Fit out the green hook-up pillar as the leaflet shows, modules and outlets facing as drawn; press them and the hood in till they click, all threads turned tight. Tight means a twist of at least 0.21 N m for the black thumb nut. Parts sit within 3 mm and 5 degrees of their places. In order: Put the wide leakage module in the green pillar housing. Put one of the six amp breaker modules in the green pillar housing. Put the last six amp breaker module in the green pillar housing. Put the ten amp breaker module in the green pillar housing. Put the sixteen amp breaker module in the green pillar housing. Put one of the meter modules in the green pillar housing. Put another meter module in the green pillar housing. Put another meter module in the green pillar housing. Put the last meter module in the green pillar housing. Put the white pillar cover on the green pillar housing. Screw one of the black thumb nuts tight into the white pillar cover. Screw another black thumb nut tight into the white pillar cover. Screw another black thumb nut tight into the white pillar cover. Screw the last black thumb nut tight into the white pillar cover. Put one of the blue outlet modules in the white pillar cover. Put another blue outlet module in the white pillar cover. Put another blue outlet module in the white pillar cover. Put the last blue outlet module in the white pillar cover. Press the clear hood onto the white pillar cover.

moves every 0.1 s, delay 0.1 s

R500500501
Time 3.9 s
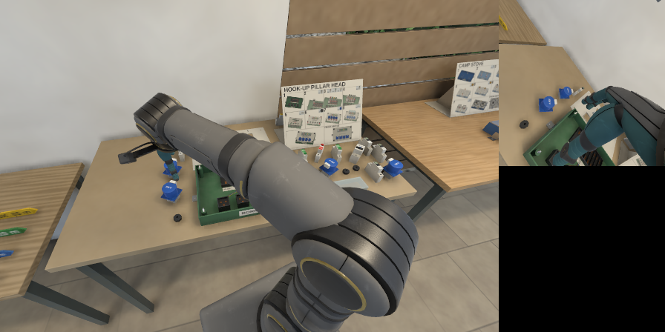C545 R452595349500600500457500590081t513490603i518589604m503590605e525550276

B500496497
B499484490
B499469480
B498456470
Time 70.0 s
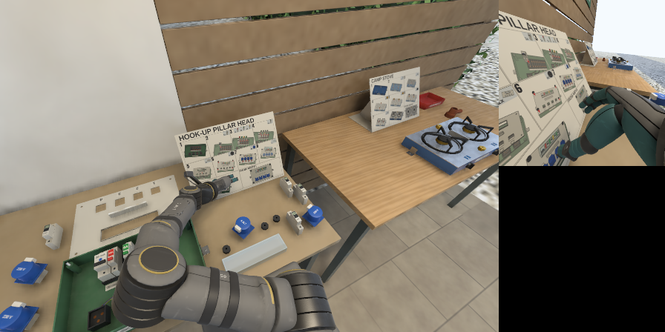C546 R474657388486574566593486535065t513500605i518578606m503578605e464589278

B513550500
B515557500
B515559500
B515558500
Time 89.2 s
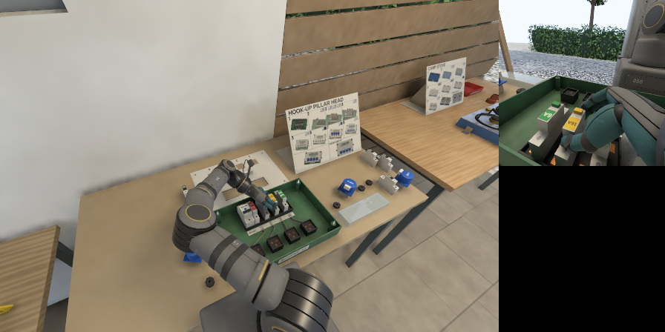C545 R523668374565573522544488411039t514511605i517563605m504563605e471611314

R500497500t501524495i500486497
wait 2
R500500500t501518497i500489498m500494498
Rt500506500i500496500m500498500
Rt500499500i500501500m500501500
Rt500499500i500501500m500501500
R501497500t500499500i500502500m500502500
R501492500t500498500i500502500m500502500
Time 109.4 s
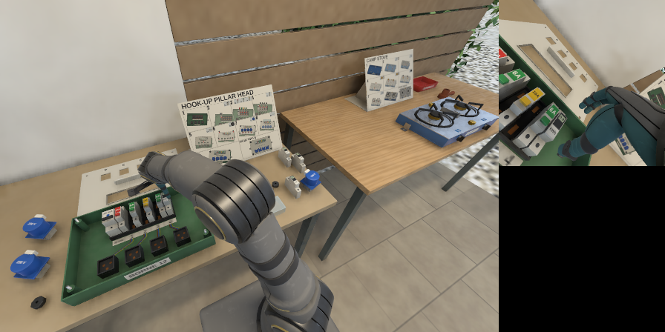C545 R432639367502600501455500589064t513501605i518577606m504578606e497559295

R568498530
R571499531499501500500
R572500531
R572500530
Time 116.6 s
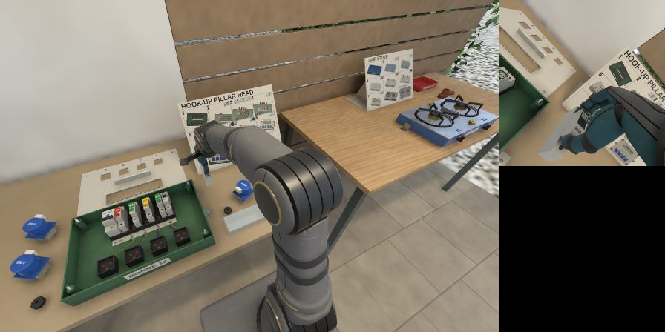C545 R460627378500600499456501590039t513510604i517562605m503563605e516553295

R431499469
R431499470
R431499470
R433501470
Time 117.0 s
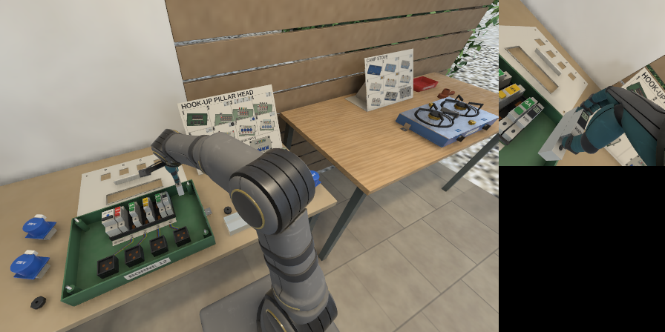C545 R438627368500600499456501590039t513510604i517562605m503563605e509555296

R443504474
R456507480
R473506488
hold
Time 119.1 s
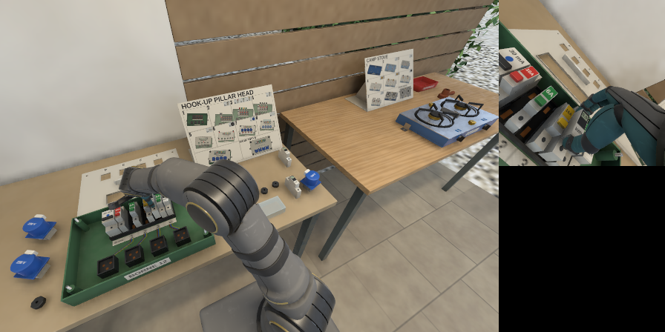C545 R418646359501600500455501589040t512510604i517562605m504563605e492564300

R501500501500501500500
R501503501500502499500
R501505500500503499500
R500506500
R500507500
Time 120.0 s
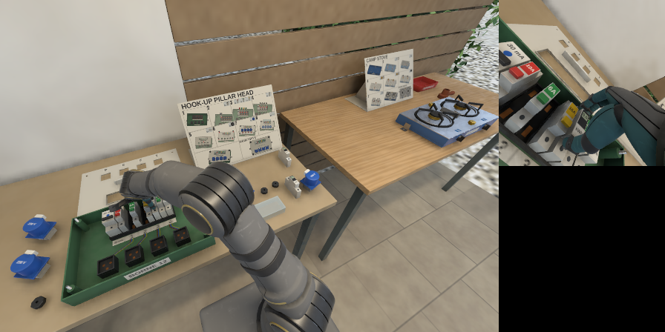C545 R418649359502600500457501590039t512510604i518562605m504562605e490565300

R501510500
R501512500
R501513501
R501513501
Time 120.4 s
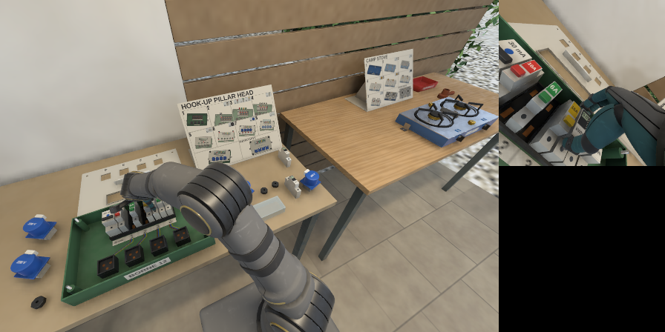C545 R417651359501600500457501590039t512510605i518562605m504562605e489566300

R501510501t503524495m499491497
hold
hold
Rt502524496i499487497m500492499
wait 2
R502505501
R502502501
R502499501
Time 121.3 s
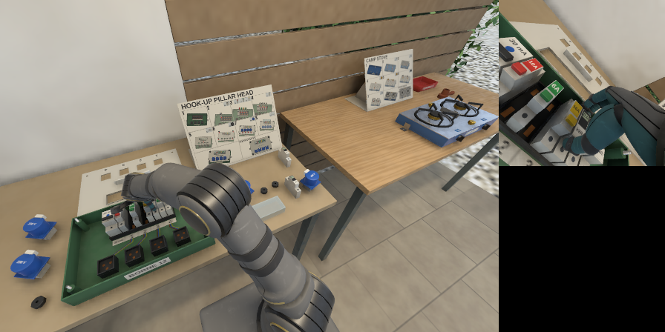C545 R417651360501600500457500590039t511509604i517561605m503562605e488566301

R501497501
hold
hold
hold
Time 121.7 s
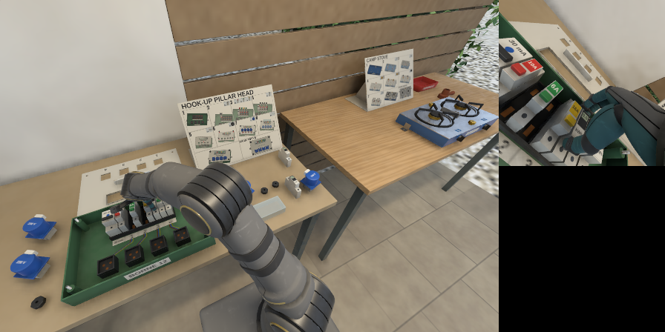C545 R418651359502600500457501590042t512508604i517562605m503562605e489566300

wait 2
R501499501t501512499i500493499m500496499
R501500501t500501500i500499500m500499500
Rt500499500i500501500m500501500
Rt500499500i500502500m500502500
R502497500t500499500i500502500m500503500
R501491500t500498500i500503500m500503500
R501481500t500493500i500510500m500510500
R501474500t501495500i500510500m500510500
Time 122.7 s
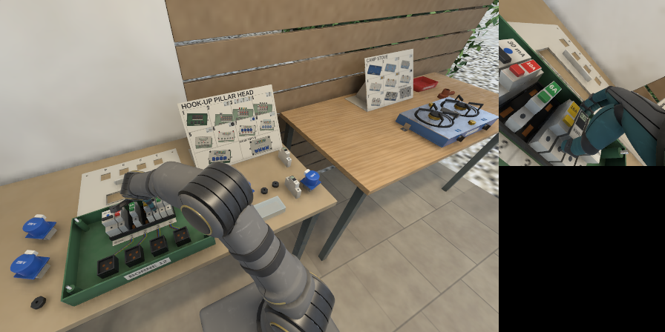C545 R418649359502600500457501590047t512506604i517565605m503566606e490566300

R501478500t501498500i500508500
R501486500t501501500
hold
Ri500501500
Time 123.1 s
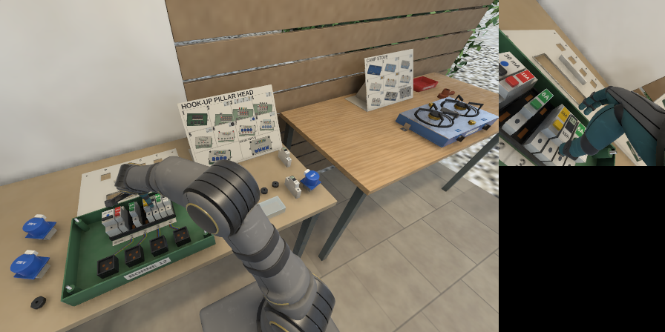C545 R418643359502600500457501590059t512503604i517574605m503575606e492564299

Rt500501500
hold
R501498501t500498500i500503500m500503500
R504491503
R510483506
R526484515
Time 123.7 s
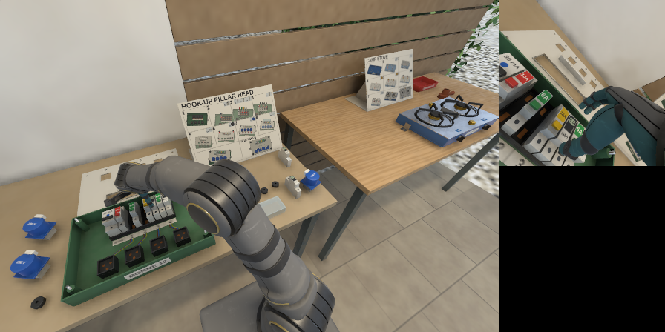C545 R418642359502600500457501590062t512502604i518577605m503577606e492563299

R543489525500500501500t500499500
R556495532
R561498535
R563499535
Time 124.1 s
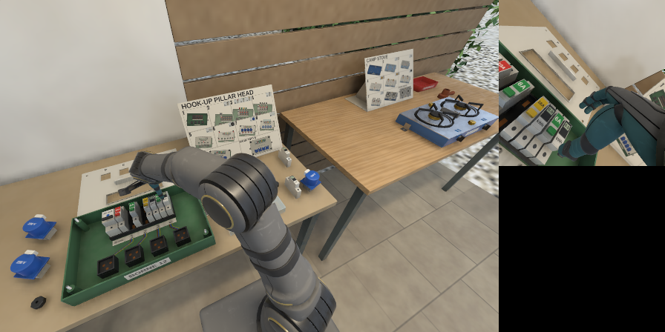C545 R429638366501600500457501590064t512501604i518577605m503578605e499560299

R563500535
R563500535
R563500536500501500500
R564500536
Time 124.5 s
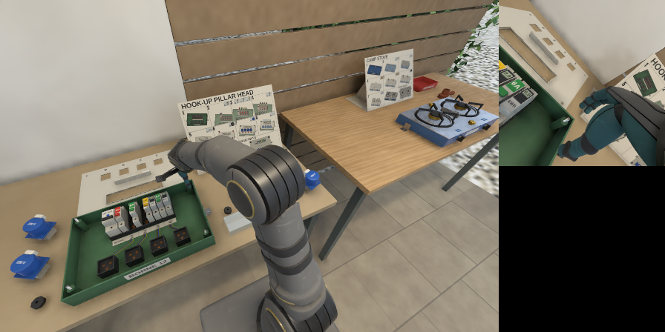C545 R448638377501600500457501590064t512501604i518577605m503578605e508557301

R564499536
R563499536
R563499536
R563500536
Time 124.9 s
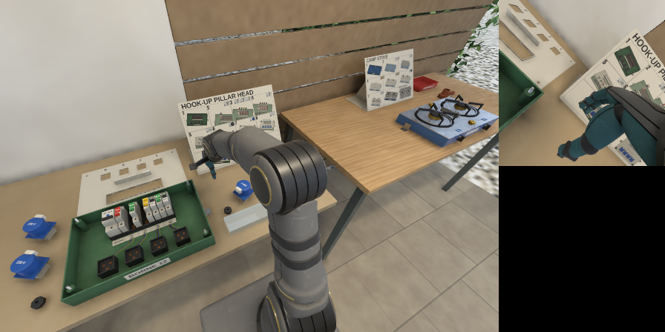C545 R468638388501600500458501591064t512501604i518577605m503578605e515557304

R563500535
R563500535e532510519
R563500535500501501500e533512520
R563500536
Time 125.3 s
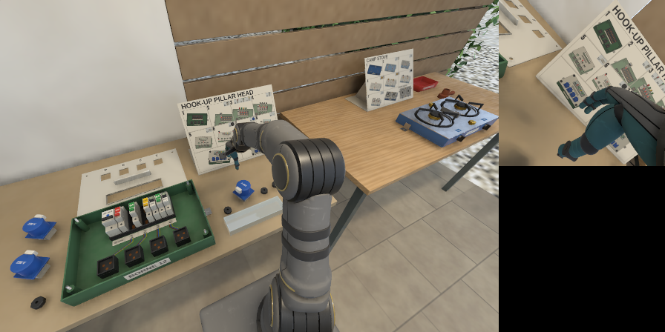C545 R488638400501600500458501591064t512501604i518577605m503578605e524559310

R563499536
R563500535
R563500535
R563500535
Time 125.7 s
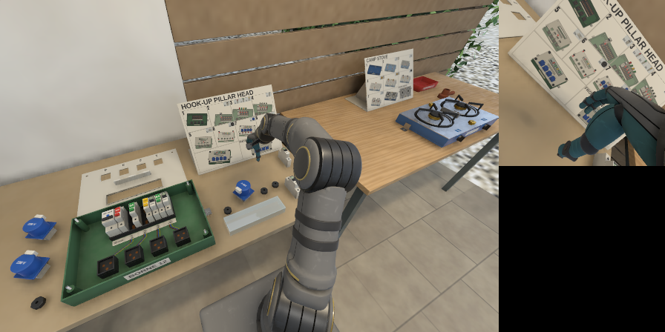C545 R507638411500600499459501591064t512501604i518577605m503578605e534564316

R563500535
R563503535
R560507533
R547515526
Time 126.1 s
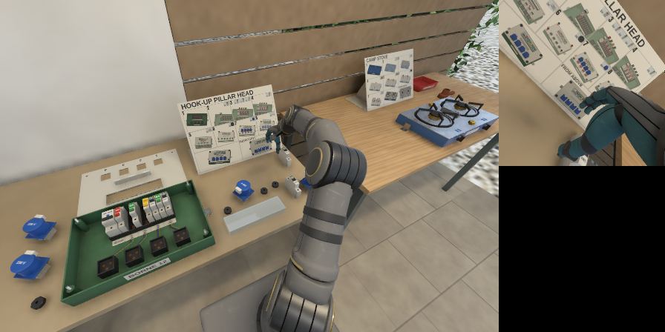C545 R527638422500600499459501591064t512501604i518577605m503578605e542574324

R530520517
R515517508501501500500
R507510504
hold
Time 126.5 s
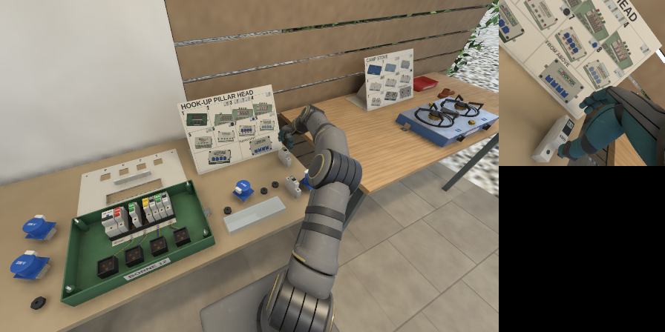C545 R539643429500600499459501591064t512501604i518577605m503578605e546584330

hold
R500500500
hold
R499502500t500503500i500497500m500498500
R499512499t500505500i500495500m500495500
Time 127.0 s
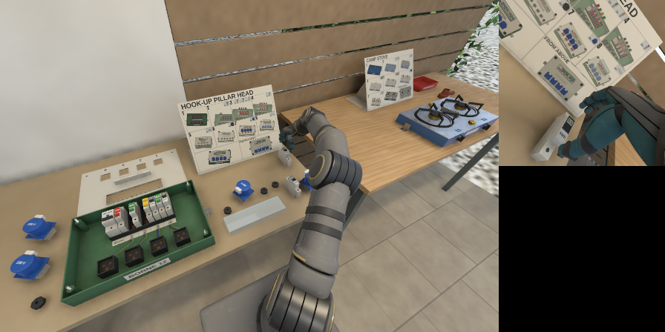C545 R540645430500600500459500591064t512501604i518577605m503578605e546584330

R499523498
R499527498t500505500i500495500m500495500
R499524499t500505500i500495500m500495500
R499516500i500495500m500495500
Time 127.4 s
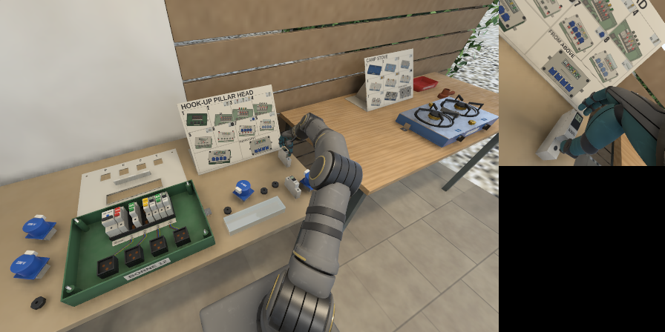C545 R540651429500600500459500591053t513506604i517572605m503572606e547585330

Rt500504500i500495500m500495500
Rt500504500i500495500m500495500
Rt500504500i500495500m500495500
R500500500t500499500i500495500m500494500
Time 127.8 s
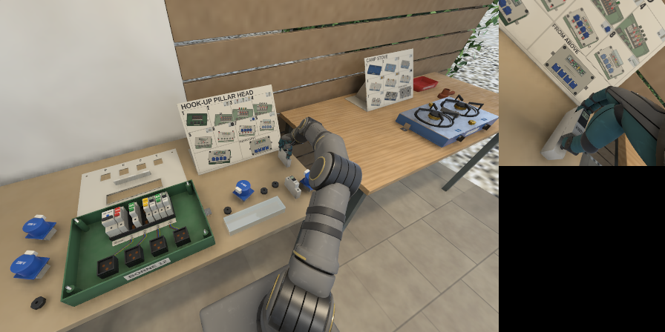C545 R540654429500600500459500591043t513510604i517566605m503566606e547587331

Rt500503500i500498500m500499500
Rt501512499i500494499m500497499
Rt502522496i500490498m500496498
Rt502524495i500487497m500494498
Rt501524495i500485497m500491498
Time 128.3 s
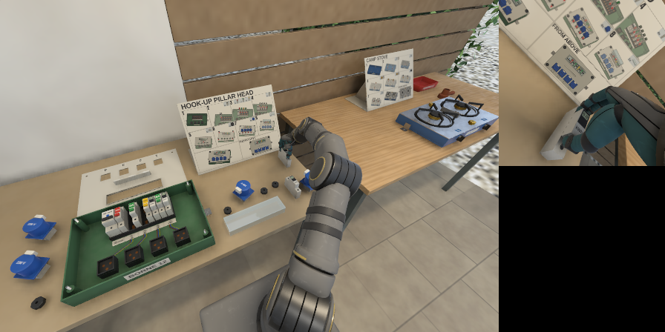C545 R540654429500600500459500591040t513512604i518564605m503565605e547587331

hold
hold
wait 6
R499486499
R497471498
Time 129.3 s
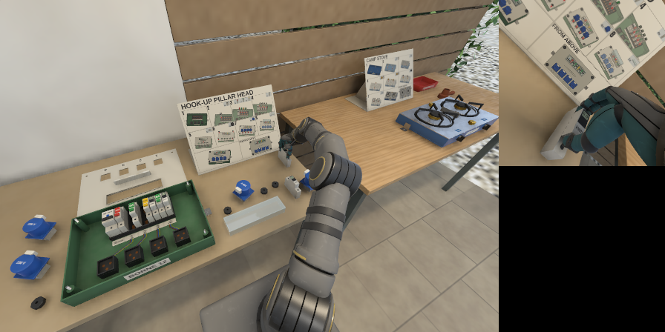C545 R540654429500600500459500591040t513512604i518564605m503564605e547587331

R489454494
R479445489
R466448481
R454455474
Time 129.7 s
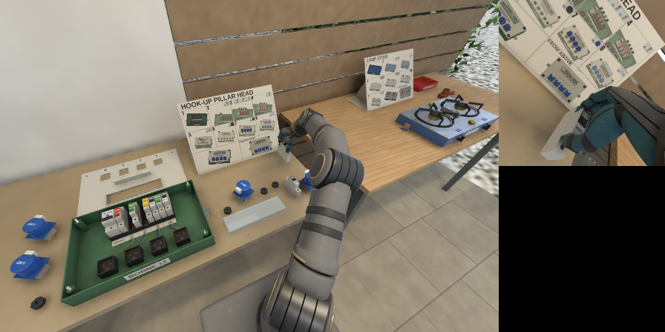C545 R536640427500600500459500591040t512512604i518564605m503564605e544578326

R445466469
R440475466499499500500
R438483464
R437488464
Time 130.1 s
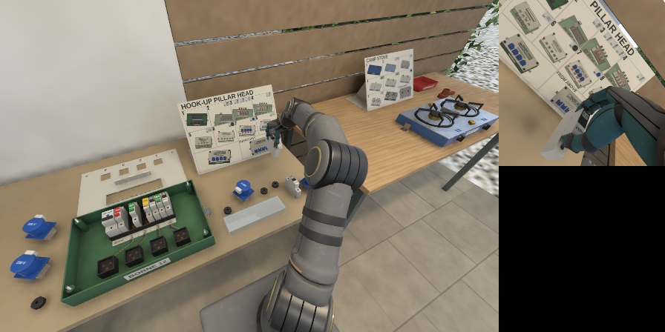C545 R521630419500600500459500591039t512512604i518564605m503564605e538568319

R436492463
R436495463500499500500
R435497463
R435499464
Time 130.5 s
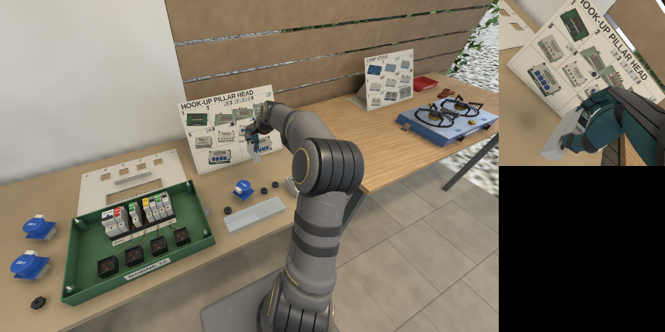C545 R501627407500600500459500591039t512512604i518564605m503564605e530560311

R435499464
R436500464499499500500
R435499463
R436499463
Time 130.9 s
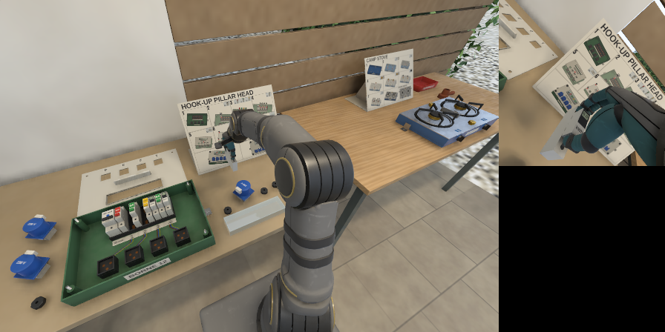C545 R481627395500600500458500591039t512512604i518564605m503564605e522556304

R435499463
R436499464
R435500464
R436500464500499501500
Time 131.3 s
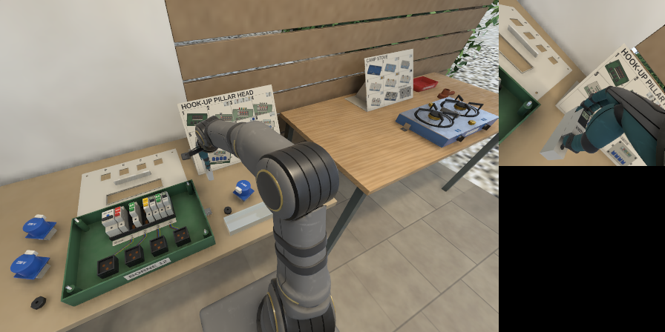C545 R460627384500600499457501590039t512512604i518564605m503564605e516555300

R435500463
R436499464
R436499463
R436499463e472512506
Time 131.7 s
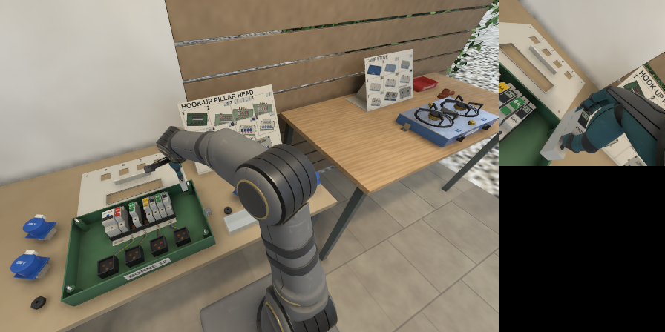C545 R440627372500600499457500590039t512512604i518564605m503564605e509556299

R435500463500499500500
R437501465
R447504470
R459506477
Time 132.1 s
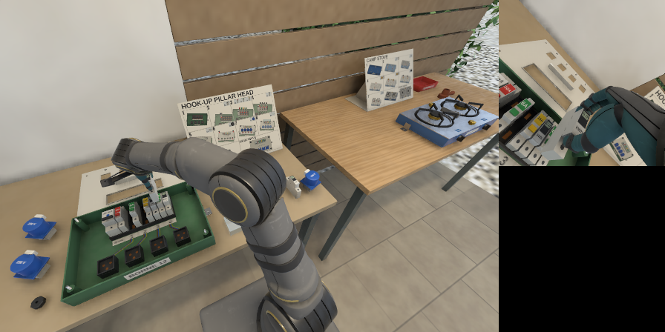C545 R419627360500600499456501590039t512512604i518564605m503564605e500560301

R476506486t503523495i499485497m501491498
R488503493
hold
hold
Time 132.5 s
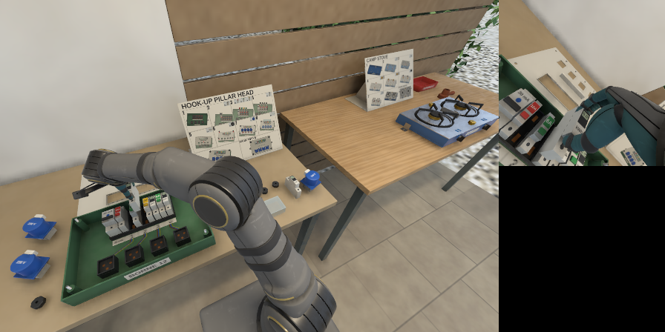C545 R409629354500600499456501590039t514512604i518564605m504564605e493564302

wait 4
R502499501
hold
hold
Rt500523495m500492498
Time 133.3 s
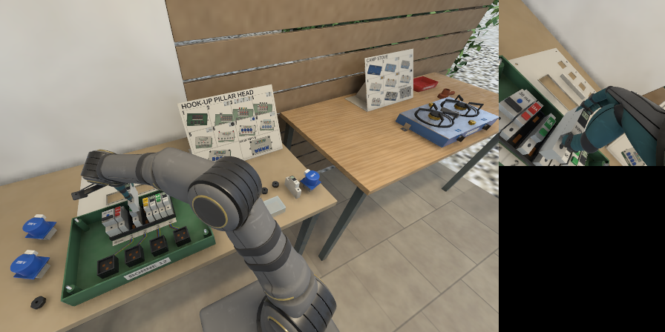C545 R409629354500600499456501590039t514512604i518564605m504564605e493564302

hold
hold
R501506501500499500500
R501515502499498499500
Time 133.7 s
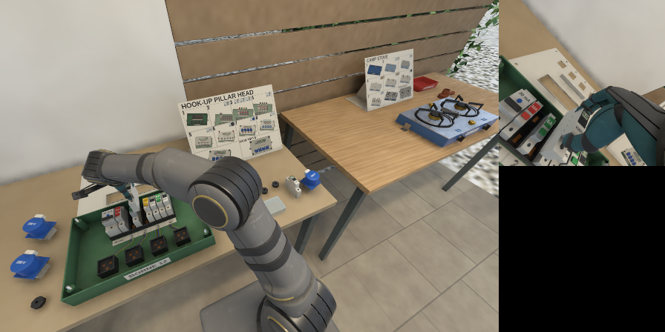C545 R409629354500600499456501590039t513512604i517564605m504564606e493564302

R502528502
R501536502
R502537501
R501531500
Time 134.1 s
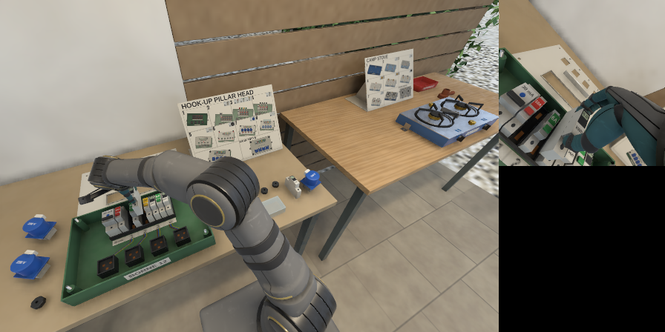C545 R409636354501600499454502589039t513512604i517564605m504564606e492565303

R501524500
R501517500
hold
R501505500
